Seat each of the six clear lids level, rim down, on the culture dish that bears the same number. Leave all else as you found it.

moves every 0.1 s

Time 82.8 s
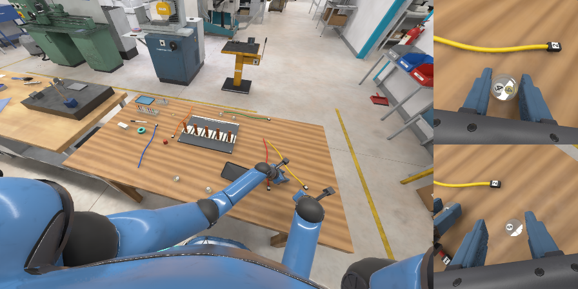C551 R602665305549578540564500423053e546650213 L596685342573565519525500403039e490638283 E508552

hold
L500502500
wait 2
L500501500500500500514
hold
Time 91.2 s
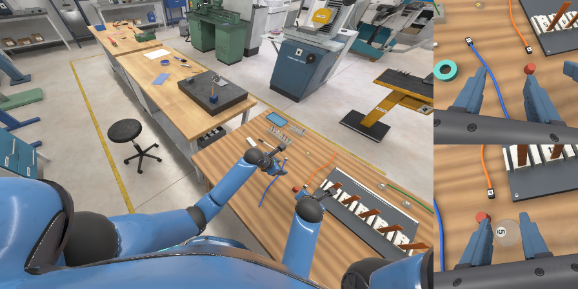C551 R607665308554572543561500421039e546650214 L578653339573566520526500403052e479644279 E508552

R515503533 L477510522500494501500
R520504542500499500500 L471514529499491501500
R522504545500498500500 L468515531499490501500
R522504545 L468514531500490502500
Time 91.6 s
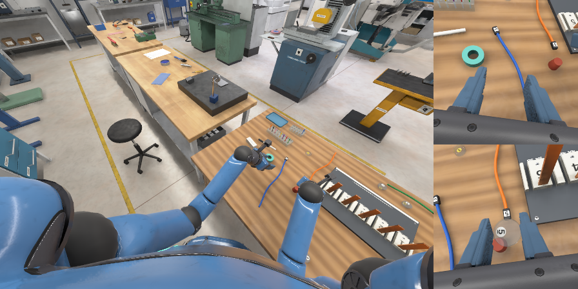C551 R616667324553573543563500422039e553653231 L566658350569567528538499407052e474646278 E508552

R522504545 L468514530500491502500
R522504545501499500500 L470513529500491501500
R521504545 L476510523500492501500
R521505545 L484507515500495501500
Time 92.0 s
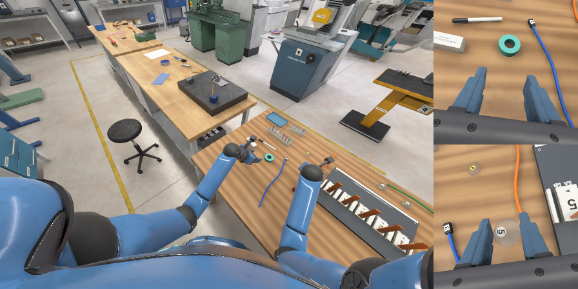C551 R624669342553572544564500423039e562652251 L554663361564568536549500413052e470647280 E508552

R522506545500499499500 L492504507
R522507544 L498501502500499500500
R521510543
R520512540
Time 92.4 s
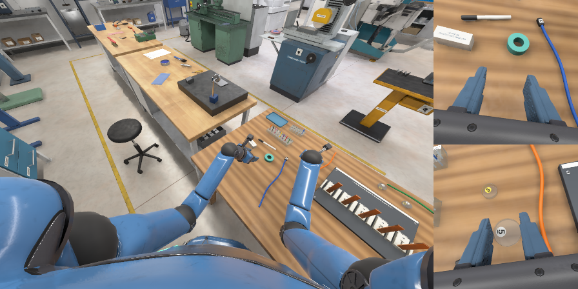C551 R635673365553572544564500423039e570647268 L551665364562568538552500414052e470647280 E508552

R515512531
R509510521
R504506510
hold
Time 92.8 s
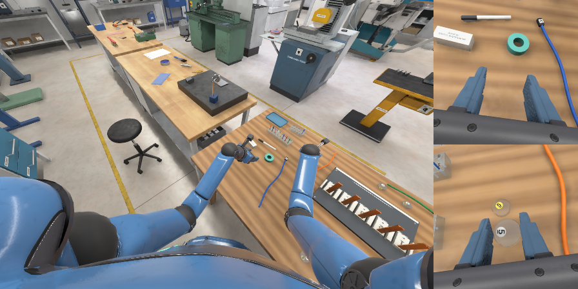C551 R640678375553572544564500424039e575642277 L551665364562568538552500414052e470647280 E508552

hold
hold
R500500500
R504501504
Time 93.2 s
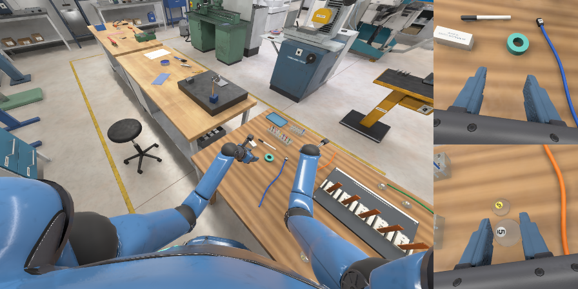C551 R640678375553572545564500424039e575642277 L552665364562568538551500414052e470647280 E508552

R509503510
R514506516
R519509521
R517510520
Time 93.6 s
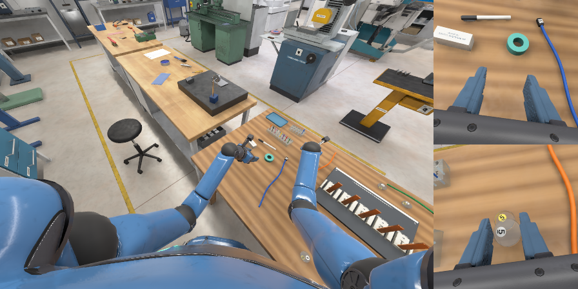C551 R646680382553572544564500424039e579637284 L552665364562568538551500414052e470647280 E508552

R510511512
R505510505
R501507501
R500505499
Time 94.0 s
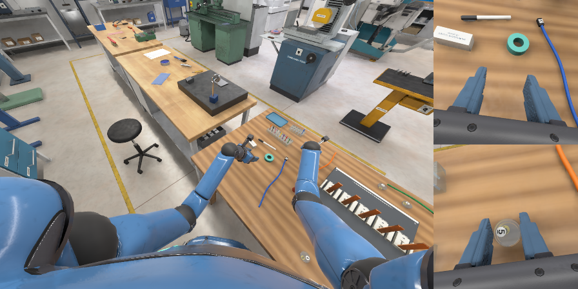C551 R649685385553572545564500424039e582633288 L551665364562568538551500414052e470647280 E508552

R500505499
R500504500
hold
hold
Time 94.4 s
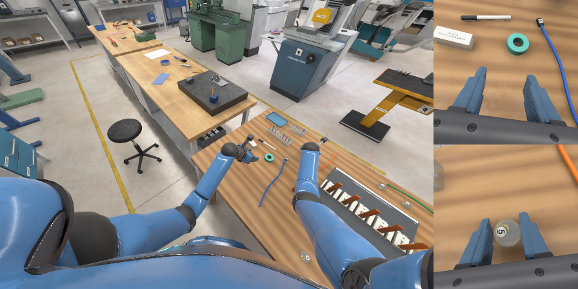C551 R649686385553572545564500424039e582633288 L552665364562568538551500414052e470647280 E508552

hold
R500501500500500501514
hold
R500501500500500500500
hold
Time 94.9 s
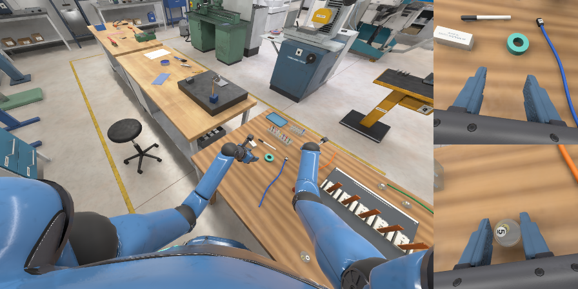C551 R649687385553572545564500424047e582633288 L552665364562568538551500414052e470647280 E508552

hold
hold
R500497499
R499489498
